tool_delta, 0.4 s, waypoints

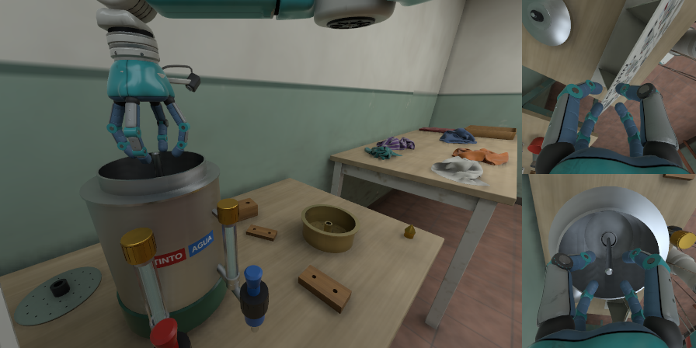R -175 77 314, 0 100 0, 9 0 -100, 54, tips 0 -34 123, 33 0 123, 0 33 123, -33 0 123. L -443 61 -33, 1 100 0, 91 -1 42, 30, tips 0 22 123, 22 0 123, 0 -22 123, -22 0 123. Base. Camera 393, 0 35 93, 100 0 0

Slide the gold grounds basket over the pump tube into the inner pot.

R531483465500500500501t500500500i501500500m500501500r499500500 L500500500500500499501t500500500i500500500m500500500r500500500 B500500500
